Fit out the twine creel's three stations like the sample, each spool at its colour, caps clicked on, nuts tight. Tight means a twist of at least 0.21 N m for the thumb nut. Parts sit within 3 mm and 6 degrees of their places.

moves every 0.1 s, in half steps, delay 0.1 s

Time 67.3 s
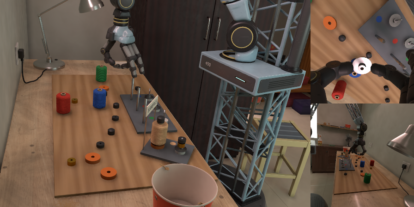C525 R477614581501600499587499451034t500470658i530601674m500527660r470600673e547461618

R590492427
R590492429
R588492428
R588494426
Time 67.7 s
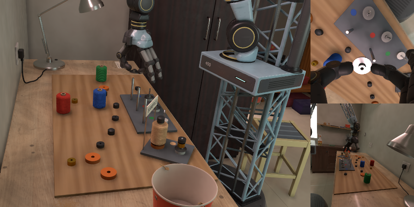C525 R497612564501600499587499451034t500470658i530601674m500527660r470600673e559455608

R588498426
R588504428
R585520432
R579542436
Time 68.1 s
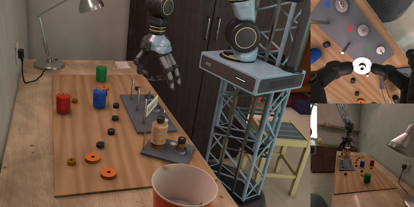C525 R515613549501600500587499451034t500470658i530601674m500527660r470600673e565453601

R564566447
R546580461
R527580476
R513570489
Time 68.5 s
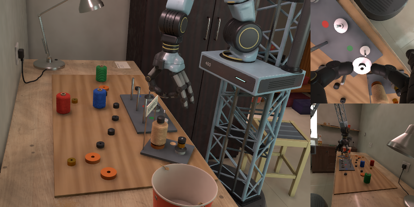C525 R525628540501600500587499451034t500470658i530601674m500527660r470600673e554459590

R507550496
R502532499
R500516500
hold
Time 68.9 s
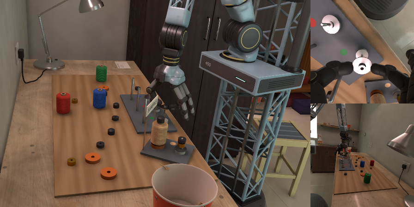C525 R526636539501600499587499451034t500470658i530601674m500527660r470600673e548463585

hold
hold
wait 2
R500502500
R500506500
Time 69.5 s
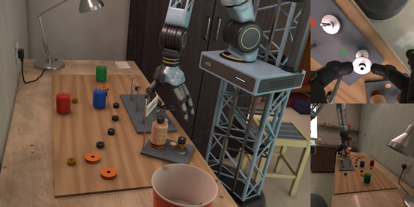C525 R526636539501600499587499451034t500470658i530601674m500527660r470600673e548463585

R500510500
R500510500
R502510499
R502510501
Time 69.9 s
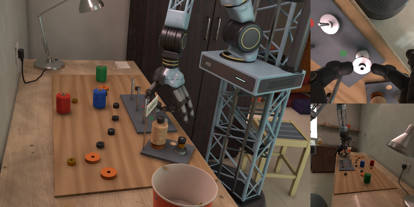C525 R526638539501600499587499451034t500470658i530601674m500527660r470600673e547463583

R500506500
hold
hold
hold
R500514500
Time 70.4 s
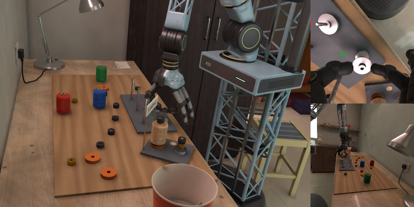C525 R526639539501600499587499451034t500470658i530601674m500527660r470600673e546464582

R500528500
R500536500
R499536502
R500526500
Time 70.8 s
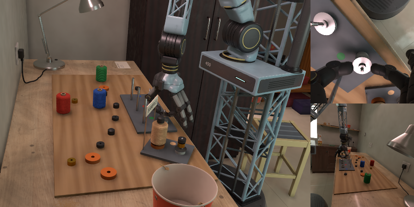C525 R526645539501600499587499451033t500470658i530601674m500527660r470600673e542468577

R500518500m500496499
R500510500t500501500m500499500
Rt500499500m500501500
R500502500
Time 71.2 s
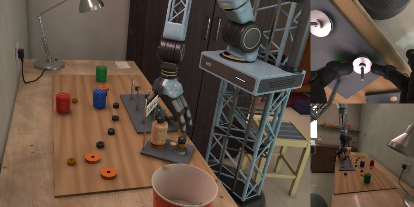C525 R526649539501600499587499451034t500470658i530601674m500527660r470600673e541470574

Rt500498500m500501500
Rt500498500i500510494m500503500r500510494
Rt500498500i500516490r500515491
Ri500516489r500516490
R500496500i500514489r500513491
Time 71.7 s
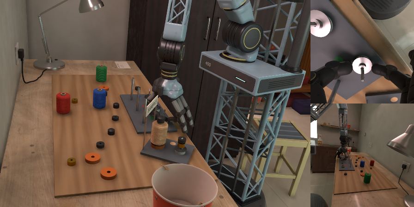C525 R526649539501600499587499451038t500468658i530611667m500530660r470611667e541470574

R500492500i500510492r500510492
R502476501r500507494
R500456500t500503500i500504497m500498500r500505496
R500426500t500502500i500501499m500498499r500502498
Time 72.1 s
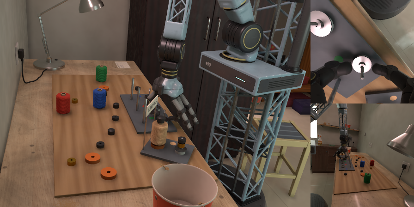C525 R526645539501600499587499451039t500468658i530624658m500530660r470623658e544467578

R500404500t500503499i500495504m500495498r500496504
R500390492t500499500i500501500m500499500r500500499
R501388480t500501500i500500501m500498500r500499501
R503394457501498498500i500503498m500500501r500502498
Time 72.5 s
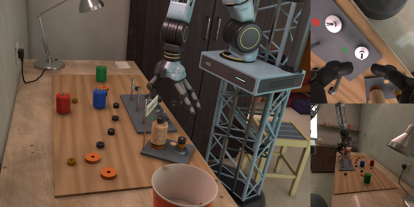C525 R526628539501600499587499451034t500470657i530622659m500527659r470623659e554459590

R506406439m500498500r500503497
R506426417500496500500m500500501r500505496
R506448400
R507472388m500501500
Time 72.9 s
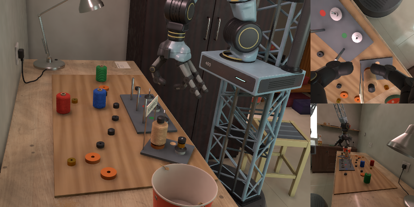C525 R527609527501600499588499453033t500470658i530624657m500526660r470621660e566453594

R508490384501498498500r500501499
R511500383501496498500
R511502383
R510502385498498501500
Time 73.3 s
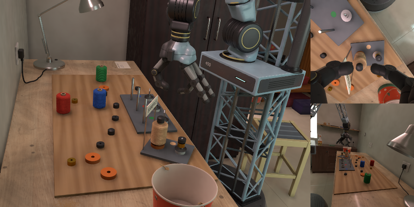C525 R529605500501600500589499455033t500470658i530624657m500527660r470625657e556460580

R508504384498498501500
R508512386
R509526389498496499500
R509548399
